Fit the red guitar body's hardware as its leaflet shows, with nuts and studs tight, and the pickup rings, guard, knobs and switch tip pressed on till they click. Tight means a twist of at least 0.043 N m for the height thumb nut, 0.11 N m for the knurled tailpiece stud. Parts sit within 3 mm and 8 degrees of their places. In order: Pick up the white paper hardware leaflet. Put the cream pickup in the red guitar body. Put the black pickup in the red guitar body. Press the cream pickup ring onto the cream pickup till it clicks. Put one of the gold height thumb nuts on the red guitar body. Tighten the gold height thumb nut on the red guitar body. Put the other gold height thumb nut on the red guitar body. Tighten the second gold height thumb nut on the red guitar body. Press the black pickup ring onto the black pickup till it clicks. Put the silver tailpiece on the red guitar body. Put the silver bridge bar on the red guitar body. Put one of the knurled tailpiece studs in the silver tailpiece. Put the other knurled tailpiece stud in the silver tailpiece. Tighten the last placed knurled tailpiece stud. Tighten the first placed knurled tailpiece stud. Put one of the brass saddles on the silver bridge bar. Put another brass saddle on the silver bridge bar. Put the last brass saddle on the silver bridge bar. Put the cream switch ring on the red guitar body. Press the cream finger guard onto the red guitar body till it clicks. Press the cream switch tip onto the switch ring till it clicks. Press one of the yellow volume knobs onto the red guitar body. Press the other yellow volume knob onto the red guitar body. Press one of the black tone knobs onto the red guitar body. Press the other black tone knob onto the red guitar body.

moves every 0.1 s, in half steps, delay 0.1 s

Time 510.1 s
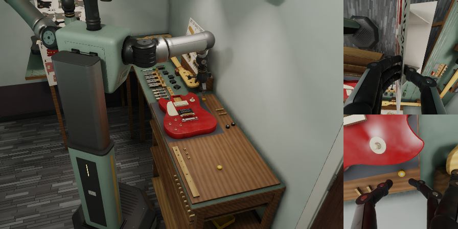C536 R560757677513599506480497598035t500473645i523602629m500525646r477603629e545643609 L350681703497600506459493591000t500509644i523493646m500494646r477494645e299602649

R510554501
R502528499502500499500
hold
hold
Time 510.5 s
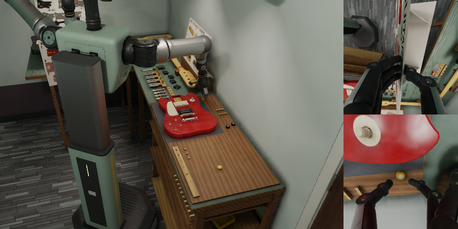C536 R563765678516598507474497597035t500473645i523602629m500525646r477603629e542650613 L351681702497600506459493591000t500509644i523493646m500494646r477494645e299602649

hold
hold
R502510499
R503522501
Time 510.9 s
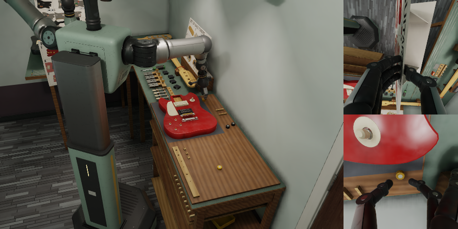C536 R562765678516598507474497597035t500473645i523602629m500525646r477603629e542650612 L350681702497600506459493591000t500509644i523493646m500494646r477494645e299602649

R500528500
R501524497
R499520496500500500500
R499514496
